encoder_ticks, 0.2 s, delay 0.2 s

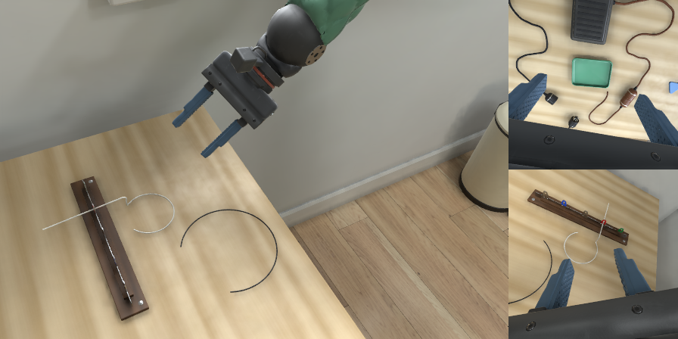R joints -9 130 -34 115 101 13 160, 659 -694 915, 78 7 -62, 45 -75 48, 51. L joints 99 16 -86 82 97 -97 67, 835 -86 1031, 0 0 -100, 0 -100 0, 110. Torso joints 546. Camera 816 -197 1416, -31 -60 -74, -91 40 7
1949,3531,1660,3353,3196,2192,3868,51,3171,2231,1069,2979,3152,942,2805,110,546

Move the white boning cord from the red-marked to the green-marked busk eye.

1937,3463,1683,3324,3297,2223,3883,41,3171,2230,1069,2976,3152,942,2803,110,545
